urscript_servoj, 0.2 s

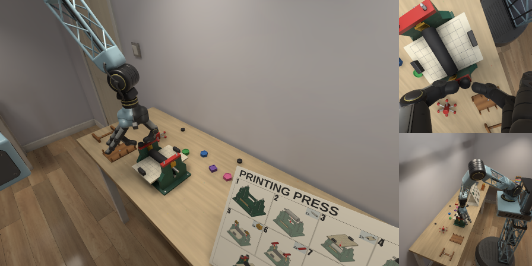R joints -43 56 -36 127 86 29 152, 534 87 144, 0 0 -100, -80 60 0, 24, tips 0 -25 158, 30 122 159, 0 23 160, -30 123 159. Torso joints 751. Base. Camera 148 -519 640, 66 50 -56, 58 -81 -3
servoj([-0.7455, 0.9782, -0.6325, 2.2224, 1.4972, 0.5135, 2.6587])
rq_move(214)
set_thumb([0.000, -0.025, 0.158])
set_index([0.030, 0.122, 0.159])
set_middle([0.000, 0.023, 0.160])
set_ring([-0.030, 0.123, 0.159])
set_torso([0.751])
set_base([0.000, 0.000, 0.0000])

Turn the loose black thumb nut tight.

servoj([-0.7210, 0.9621, -0.6054, 2.2236, 1.4800, 0.4877, 2.3063])
set_index([0.030, 0.126, 0.156])
set_middle([0.000, 0.022, 0.160])
set_ring([-0.030, 0.124, 0.157])
